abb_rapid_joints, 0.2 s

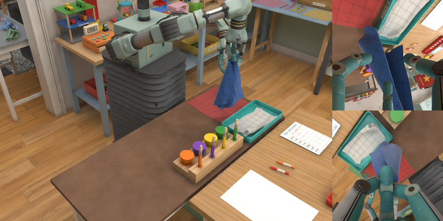R joints 119 1 -96 49 -113 133 -7, 549 -16 357, 0 0 -100, -99 -14 0, 15, tips 0 4 141, -16 1 132, 22 -15 128. L joints 89 43 -68 126 -133 95 103, 486 84 249, 48 -39 -79, 66 75 3, 60, tips 0 38 146, 33 -19 147, -33 -19 147. Torso joints 260. Base. Camera 1139 -1188 1009, -52 62 -59, 77 63 -1
T_ROB_R: MoveAbsJ [118.7,1.0,-95.8,49.3,-113.5,132.8,-6.8], vmax, fine, tool0;
T_ROB_R: g_MoveTo 14.5;
T_ROB_R: Set_thumb [0.0,3.5,140.8];
T_ROB_R: Set_index [-15.6,1.2,132.1];
T_ROB_R: Set_middle [22.3,-14.5,127.9];
T_ROB_L: MoveAbsJ [89.5,42.8,-68.5,126.5,-133.0,95.4,103.1], vmax, fine, tool0;
T_ROB_L: g_MoveTo 60.3;
T_ROB_L: Set_thumb [0.0,38.0,146.4];
T_ROB_L: Set_index [32.8,-19.5,146.9];
T_ROB_L: Set_middle [-33.3,-19.1,146.8];
Set_torso [260.2];
Set_base [0.0,0.0,0.0];

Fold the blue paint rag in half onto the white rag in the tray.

T_ROB_R: MoveAbsJ [118.8,-0.1,-96.5,46.6,-113.5,133.0,-7.9], vmax, fine, tool0;
T_ROB_R: g_MoveTo 17.3;
T_ROB_R: Set_thumb [0.0,10.4,135.6];
T_ROB_R: Set_index [-12.4,-7.3,132.3];
T_ROB_R: Set_middle [21.4,-12.7,129.3];
T_ROB_L: MoveAbsJ [88.4,42.0,-68.0,128.6,-136.2,95.8,108.6], vmax, fine, tool0;
T_ROB_L: g_MoveTo 60.2;
T_ROB_L: Set_thumb [0.0,38.4,146.8];
T_ROB_L: Set_index [32.5,-19.4,146.9];
T_ROB_L: Set_middle [-33.6,-18.4,147.0];
